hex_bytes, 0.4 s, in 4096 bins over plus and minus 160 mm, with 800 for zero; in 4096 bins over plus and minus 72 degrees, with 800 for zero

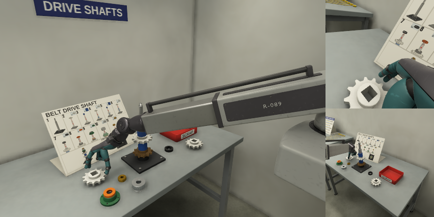R -288 514 702, -14 93 -34, -92 0 40, 87, tips 15 -4 122, 24 98 120, 6 98 123, -8 32 78, -18 32 70. Base. Camera 560, 0 33 94, 100 1 0

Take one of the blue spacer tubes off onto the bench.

8F976B2E77F38157FC53A8028688018007918107FF7A4800800800800800800800800800800
